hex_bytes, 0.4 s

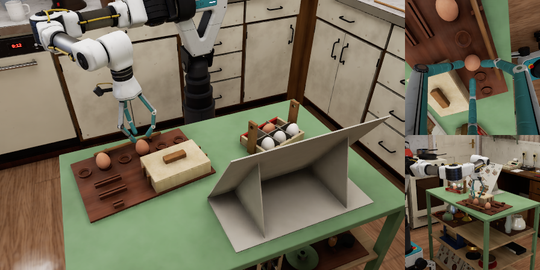R -224 652 874, 8 100 -2, 41 -1 91, 40, tips 0 -26 199, 23 13 200, -23 14 199. Base. Camera 737, -2 60 80, 100 3 0

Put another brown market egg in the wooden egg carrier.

8067EE8D17D17A97FFBAD8007C880E82D81B8007DA80B80D800800800
